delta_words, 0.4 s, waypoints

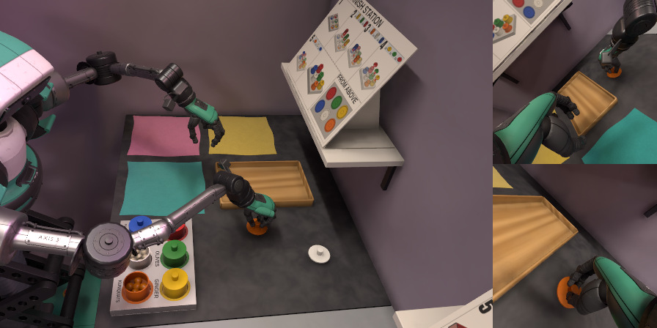R 116 877 799, 0 100 1, 95 -1 32, 8, tips 16 34 124, 24 56 125, 6 58 125, -10 41 57, -21 41 52. L -57 739 992, 1 100 1, -100 1 5, 39, tips 15 -20 124, 24 -74 125, 6 -74 125, -10 -40 66, -22 -39 59. Base. Camera 1694, 6 64 77, 100 -10 0

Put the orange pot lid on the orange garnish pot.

R left 21 up 45 near 13 tipaway 0 close 8t501513496i499496498m500494497r500502499l500501499 L right 0t500500500i500500500m500500500r500500499l500501500 B500500500
